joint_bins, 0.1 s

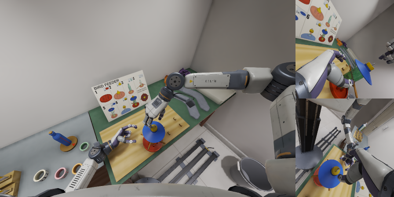R joints 98 37 -105 113 -55 57 118, 382 -39 293, 0 0 -100, -56 83 0, 49, tips 15 15 124, 24 78 125, 7 78 125, -10 40 66, -22 39 60. L joints -21 20 -10 103 120 -40 -19, 384 78 146, 1 -100 0, -100 -1 0, 73, tips 15 -3 125, 24 -90 125, 6 -91 125, -10 -40 66, -21 -39 60. Torso joints 801. Base. Head -1 47. Camera 130 -1 732, 68 -1 -73, -1 -100 0

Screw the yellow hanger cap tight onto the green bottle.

done
